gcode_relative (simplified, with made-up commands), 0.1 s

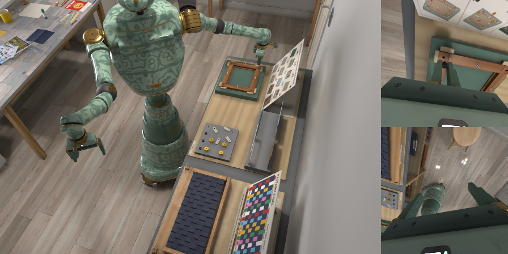R 575 -359 403, 0 1 -100, 0 -100 -1, 110. L -48 701 111, 1 -2 -100, 83 -56 2, 12. Base. Camera 1413 -76 1510, -61 12 -79, 26 96 -6

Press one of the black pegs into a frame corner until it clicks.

T1 G91 G1 X0.7 Y0.0 Z0.1
T2 G91 G1 X-0.3 Y0.1 Z-2.4 A0.0 B0.0 C0.0 S7.3
